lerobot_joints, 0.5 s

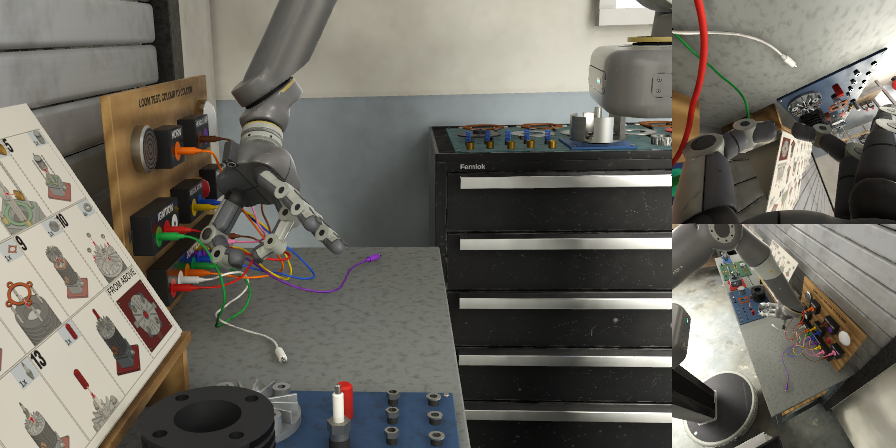R joints -12 58 -9 94 -93 -65 -9, 606 235 127, -8 67 -74, -91 25 32, 18, tips 0 -21 158, 30 121 160, 0 20 160, -30 124 157. Torso joints 901. Base. Camera 275 1131 411, 22 -94 -24, -97 -22 -3
{"j1.pos": -12.0, "j2.pos": 58.4, "j3.pos": -9.2, "j4.pos": 93.8, "j5.pos": -93.5, "j6.pos": -64.9, "j7.pos": -8.9, "grip.pos": 12, "thumb_x.pos": 0.0, "thumb_y.pos": -21.4, "thumb_z.pos": 157.6, "index_x.pos": 30.3, "index_y.pos": 121.0, "index_z.pos": 160.3, "middle_x.pos": 0.0, "middle_y.pos": 19.6, "middle_z.pos": 160.1, "ring_x.pos": -30.3, "ring_y.pos": 124.4, "ring_z.pos": 156.7, "t1.pos": 901.4, "forward.pos": 0.0, "left.pos": 0.0, "turn_left.pos": 0.0}

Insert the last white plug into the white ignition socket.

{"j1.pos": -16.1, "j2.pos": 63.8, "j3.pos": -9.3, "j4.pos": 89.4, "j5.pos": -98.4, "j6.pos": -68.5, "j7.pos": -28.6, "grip.pos": 12, "thumb_x.pos": 0.0, "thumb_y.pos": -21.6, "thumb_z.pos": 157.7, "index_x.pos": 30.3, "index_y.pos": 124.4, "index_z.pos": 157.2, "middle_x.pos": 0.0, "middle_y.pos": 19.6, "middle_z.pos": 160.0, "ring_x.pos": -30.3, "ring_y.pos": 124.2, "ring_z.pos": 156.9, "t1.pos": 901.8, "forward.pos": -0.1, "left.pos": 0.0, "turn_left.pos": 0.0}
